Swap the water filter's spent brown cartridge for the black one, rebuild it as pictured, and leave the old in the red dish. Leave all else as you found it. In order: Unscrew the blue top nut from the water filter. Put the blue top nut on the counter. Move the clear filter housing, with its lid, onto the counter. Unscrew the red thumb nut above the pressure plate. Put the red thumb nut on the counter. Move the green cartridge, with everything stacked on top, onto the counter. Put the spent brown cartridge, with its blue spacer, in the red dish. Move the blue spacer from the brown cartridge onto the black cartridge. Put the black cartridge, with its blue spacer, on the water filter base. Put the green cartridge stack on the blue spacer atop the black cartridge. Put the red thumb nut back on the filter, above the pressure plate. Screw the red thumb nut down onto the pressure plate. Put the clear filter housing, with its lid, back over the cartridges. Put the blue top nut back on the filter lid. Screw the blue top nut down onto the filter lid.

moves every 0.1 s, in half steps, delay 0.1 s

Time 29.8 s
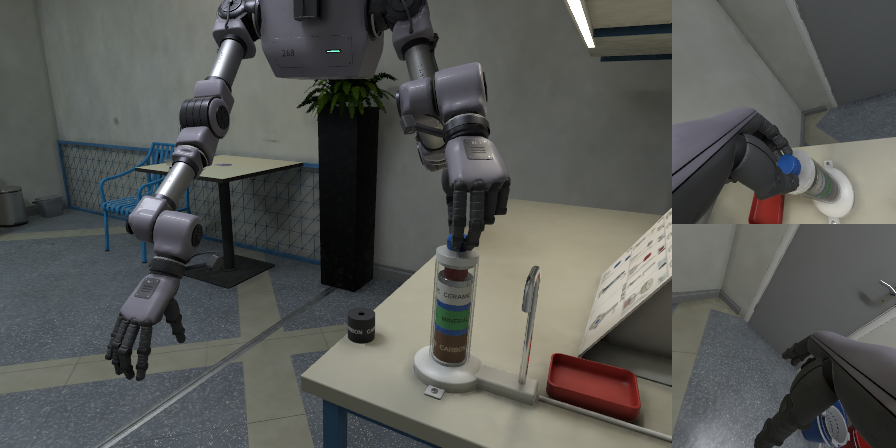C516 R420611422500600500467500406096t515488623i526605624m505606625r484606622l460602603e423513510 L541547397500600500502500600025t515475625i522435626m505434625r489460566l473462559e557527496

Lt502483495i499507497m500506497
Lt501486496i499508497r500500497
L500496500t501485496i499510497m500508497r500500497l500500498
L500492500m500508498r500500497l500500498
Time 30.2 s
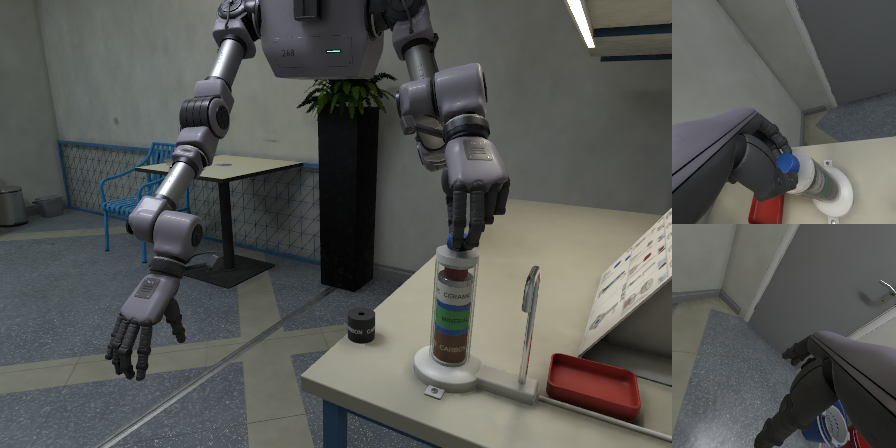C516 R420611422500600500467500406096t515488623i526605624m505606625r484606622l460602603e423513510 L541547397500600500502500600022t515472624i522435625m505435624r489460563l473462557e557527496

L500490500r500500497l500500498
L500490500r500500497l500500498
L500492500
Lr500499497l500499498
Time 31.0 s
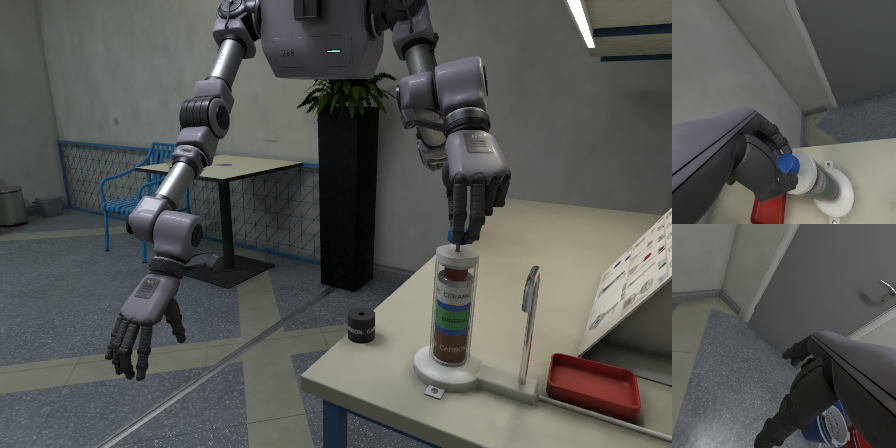C516 R419611422500600500467500406096t515488623i526605624m505606625r484606622l460602603e423513510 L541544397500600500502500600022t515472624i522436625m505436625r488459557l473461552e557526495

L515452508500498500500
L525452516500496500500r500498499l500499499
L536472523500496500500
L543500527502494499500
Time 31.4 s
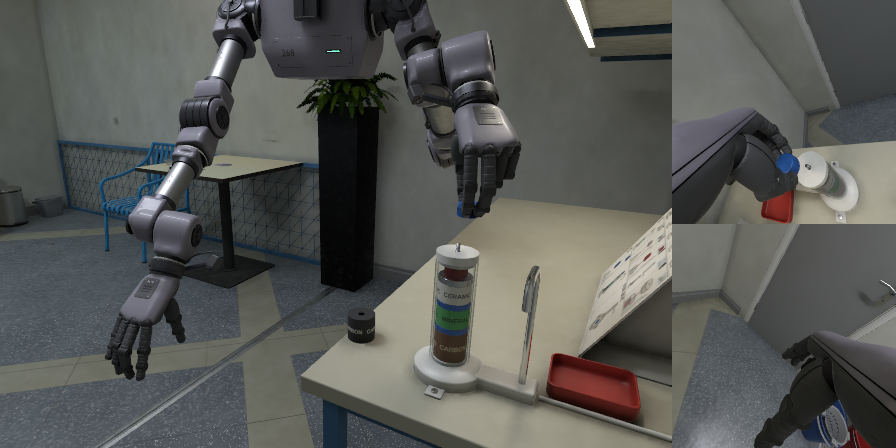C516 R420611422500600500467500406096t515488623i526605624m505606625r484606622l460602603e423513510 L546535400500600500500500600022t515472624i522436625m505436625r488457556l472460551e565524495

L546534531502492499500
L546562529500490500500
L541582526500488500500
L535590521500486500500
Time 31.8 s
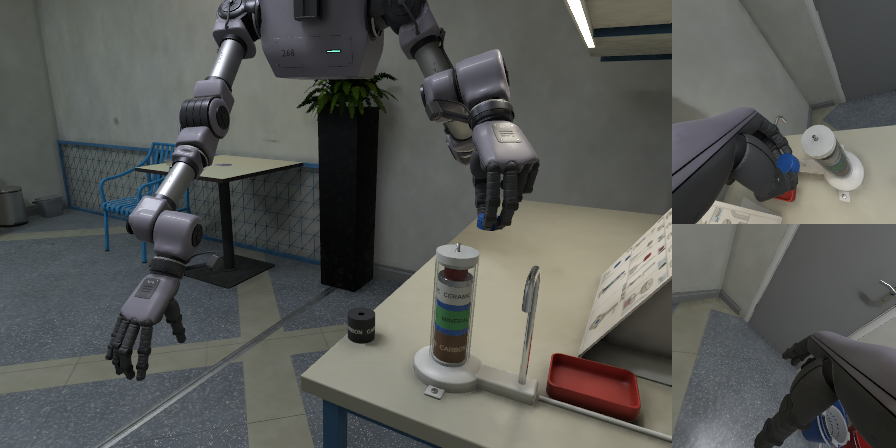C516 R420611422500600500467500406096t515488623i526605624m505606625r484606622l460602603e423513510 L556547406500600500492500600021t515472624i522436625m505436625r488457555l472460551e576524505

L528598519500484500500
L521598517500484500500
L518600514498486501500
L516602512498486501500
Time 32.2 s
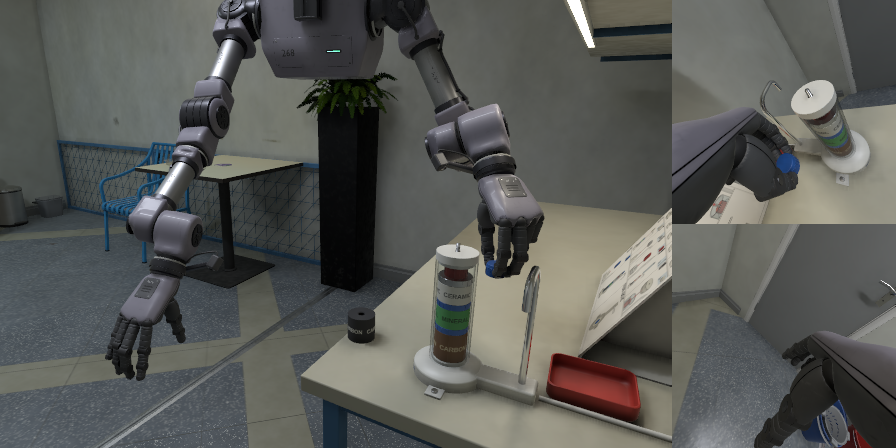C516 R419611422500600500467500406096t515488623i526605624m505606625r484606622l460602603e423513510 L561568409500600501481499598021t515472624i522436625m505436625r488457555l472460551e574528513

L513600511499488498500
L510596506499490498500
L505584503498492501500
L502572501
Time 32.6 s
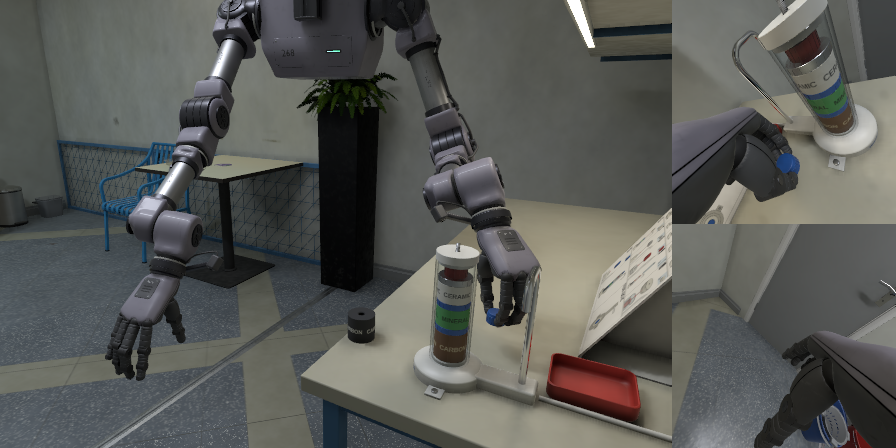C516 R419611422500600500467500406096t515488623i526605624m505606625r484606622l460602603e423513510 L564589411500600501473499596021t515472624i522436625m505436625r488457555l472460551e566531515

L501552502
L502538499t502488497i499507498m500506498
L500518500t501496499i500502499m500502499
Lt500501500i500499500m500499500
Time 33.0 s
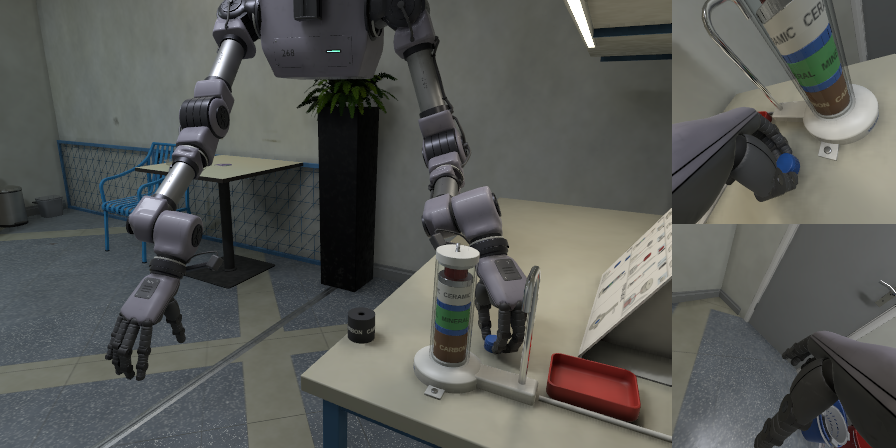C516 R420611422500600500467500406096t515488623i526605624m505606625r484606622l460602603e423513510 L564598411500600500473500596022t515473624i522436625m505436625r488457555l472460551e563532515

hold
Lt500501500i500499500m500499500
Li500499500m500499500
Lt500503500i500497500m500497500
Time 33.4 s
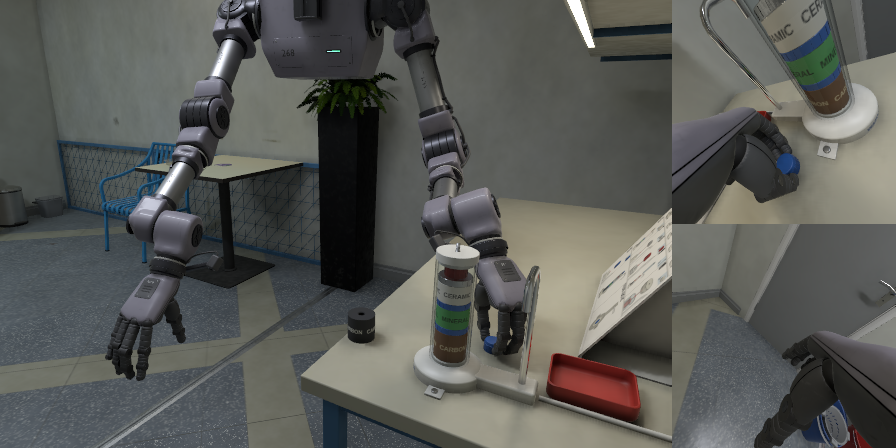C516 R420611422500600500467500406096t515488623i526605624m505606625r484606622l460602603e423513510 L564598411500600500473500596026t515475624i522434625m505434625r488457555l472460551e563532515

Lt500507500i501492500m500492500r500501503l500501502
Lt500509500i501491500m500491500r500501505l501502505
Lt500506500r500501505l501502506
Li500496500m500496500r500501505l500501505
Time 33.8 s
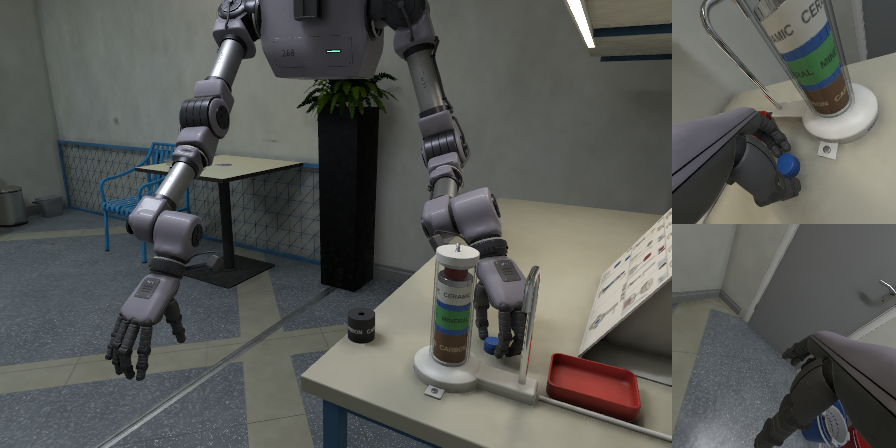C516 R420611422500600500467500406096t515488623i526605624m505606625r484606622l460602603e423513510 L564598411500600500473500596042t515482624i523425625m505425625r488458560l473462555e563532515

Lr500501505l500500504
Lr500501504
Lr500501503
Lr500501502
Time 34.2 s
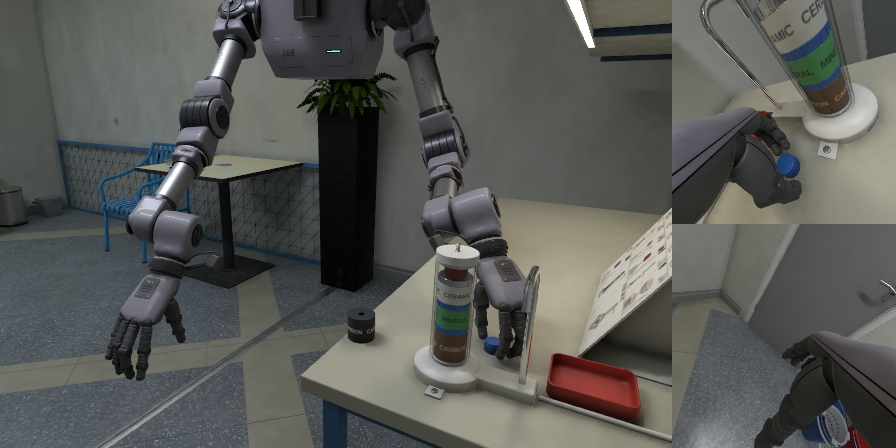C516 R420611422500600500467500406096t515488623i526605624m505606625r484606622l460602603e423513510 L564598411500600500473500596044t515483624i523424625m505423625r489460566l473462559e563532515

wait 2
L495472497498492507500t500504500i500496500m500496500
L488444495494482516500t500507500i501493500m500493500
L481428493487468529500t500510500i501490500m500490500
L476428494482456540500t500511500i501489500m500489500
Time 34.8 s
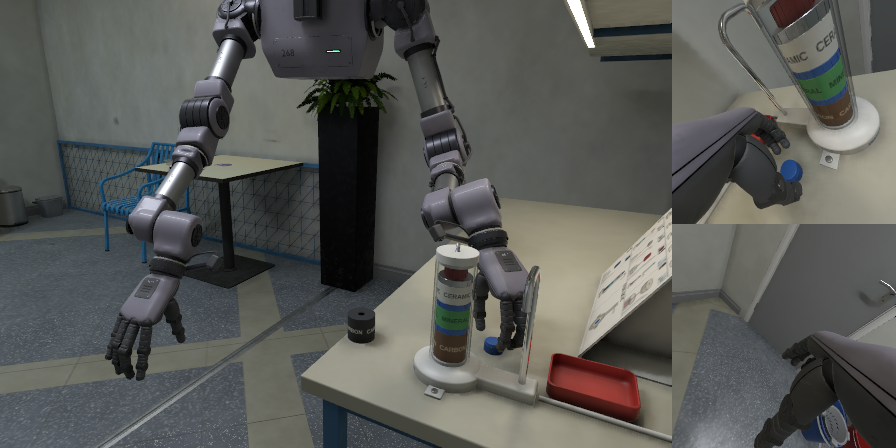C516 R420611422500600500467500406096t515488623i526605624m505606625r484606622l460602603e423513510 L562589410492600496464501593054t515487624i524419625m505419625r489460566l473462559e566532517

L471430494475450544500t500509500i501492500
L469436492471448544500m500495500
L464442489467450538500i500498500
L458444483462450536500
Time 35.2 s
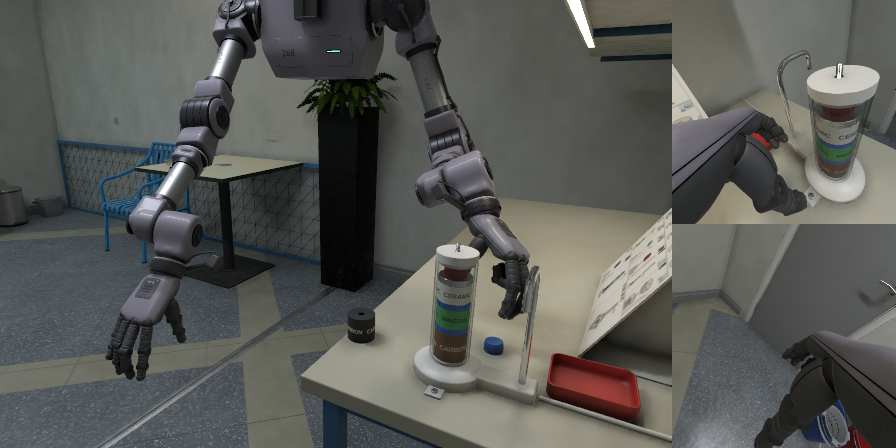C516 R420611422500600500467500406096t515488623i526605624m505606625r484606622l460602603e423513510 L555574408468589469432500573073t515497624i524409625m505409625r489460566l473462559e566533523

L452456476464456529500
L452474470471466521500
L461496465482480511500
L470512469
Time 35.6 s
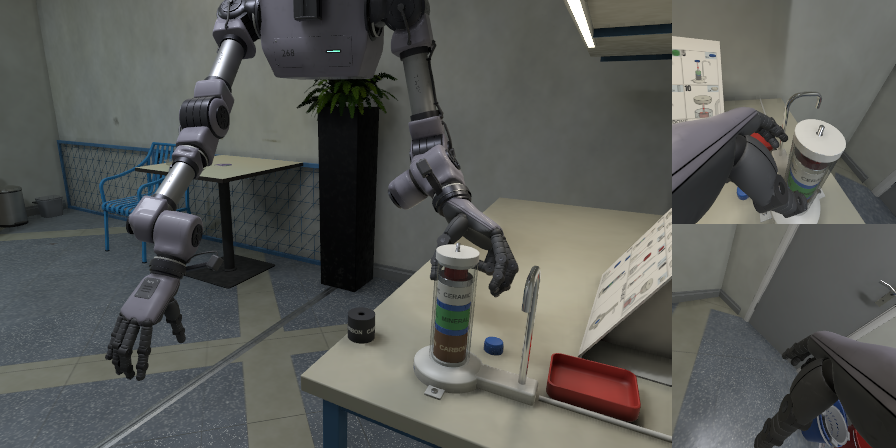C516 R419611422500600500467500406096t515488623i526605624m505606625r484606622l460602603e423513510 L546566402465573442414500552074t515498624i525409625m505409625r489460566l473462559e556535524

L486512481
hold
hold
hold
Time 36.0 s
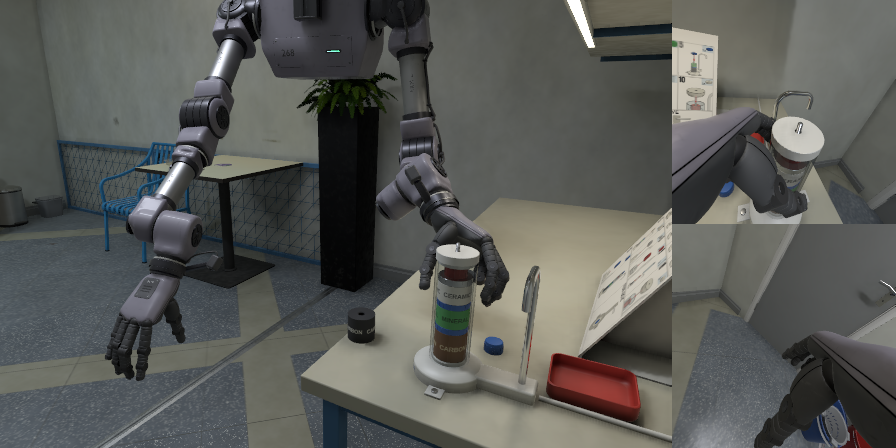C516 R420611422500600500467500406096t515488623i526605624m505606625r484606622l460602603e423513510 L542567398466571439413500549074t515498624i525409625m505409625r489460566l473462559e550536520

L498502501499500502500t500496500i500502500m500502500
Lt500493500i499506500m500505500
Lt500490500i499509500m500509500
Lt500489500i499511500m500510500
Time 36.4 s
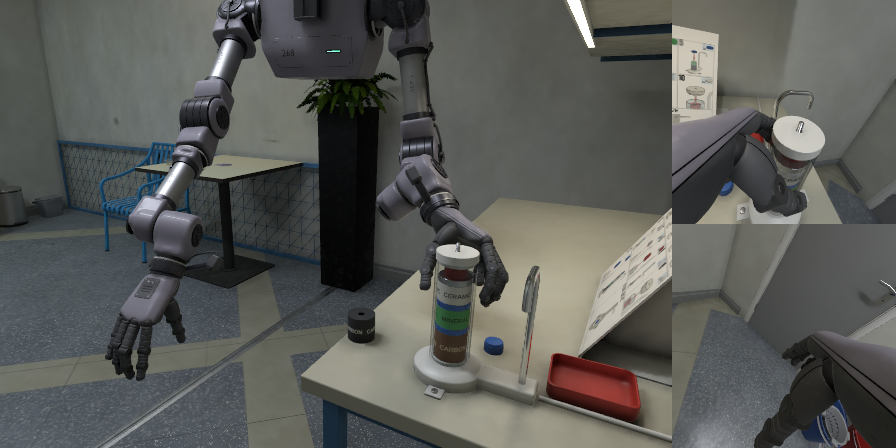C516 R420611422500600500467500406096t515488623i526605624m505606625r484606622l460602603e423513510 L542567398465570438413500549069t515495624i524411625m505411625r489460566l473462559e550536520

Lt500488500i499511500m500511500
Lt500499500i500503500m500504500
Lt501492500i500503500m500502499r500500499l500500499
Lt502483498i500506499m500505498r500500497l500500497
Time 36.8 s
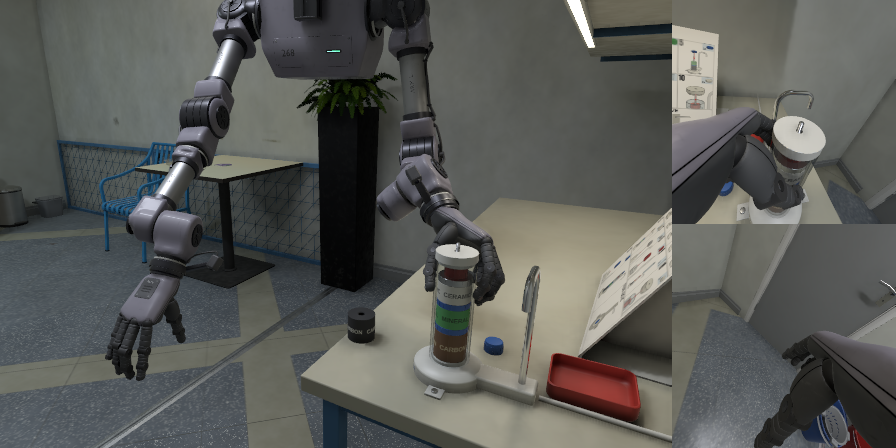C516 R420611422500600500467500406096t515488623i526605624m505606625r484606622l460602603e423513510 L542567398465570438413500549055t514489624i524419625m505419626r489460566l473462559e550536520

Lt502477497i499509499m500508498
L500496500i499510499r500500497
L500478500t502477496i499513499m500511498r500500497l500500498
L500454500l500500498
